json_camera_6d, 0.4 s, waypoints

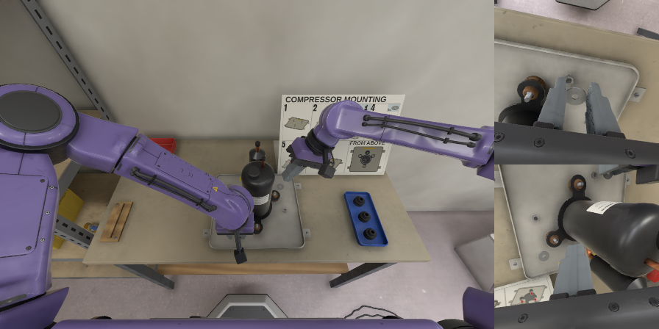R 115 31 584, -42 61 67, -89 -14 -43, 0. L -31 207 614, 0 56 83, -100 1 0, 27. Base. Head 0 52. Camera 664, 0 -62 -79
{"right": {"position": [0.115, 0.031, 0.584], "rotation": [0.166, 0.778, -0.606, -0.892, -0.144, -0.429], "gripper": 0.000}, "left": {"position": [-0.031, 0.207, 0.614], "rotation": [0.006, 0.830, -0.558, -1.000, 0.007, 0.000], "gripper": 0.027}, "base": [0.000, 0.000, 0.000], "head": [-0.001, 0.908]}

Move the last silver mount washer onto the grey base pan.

{"right": {"position": [0.115, 0.031, 0.584], "rotation": [0.166, 0.778, -0.606, -0.892, -0.143, -0.429], "gripper": 0.000}, "left": {"position": [-0.070, 0.215, 0.650], "rotation": [0.005, 0.811, -0.585, -1.000, 0.003, -0.005], "gripper": 0.022}, "base": [0.000, 0.000, 0.000], "head": [0.002, 0.905]}
